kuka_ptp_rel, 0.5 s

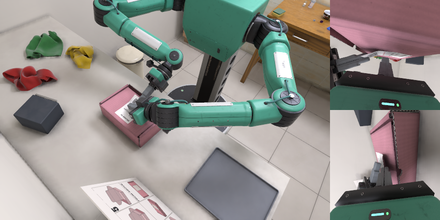R joints 93 18 -102 116 -154 94 15, 617 -2 96, 89 -4 -45, -45 3 -89, 0. L joints 89 31 -94 80 -40 49 -65, 674 -7 99, -4 -85 -53, 100 -5 0, 0. Torso joints 525. Base. Camera 1008 376 737, -51 -34 -79, -63 78 6

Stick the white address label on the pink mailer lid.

R: PTP_REL {A1 0.03, A2 0.04, A3 -0.20, A4 0.05, A5 -0.38, A6 0.05, A7 -0.01}
R: GRIP(0.4)
L: PTP_REL {A1 -1.23, A2 0.19, A3 -0.10, A4 0.38, A5 -0.46, A6 -0.76, A7 -0.68}
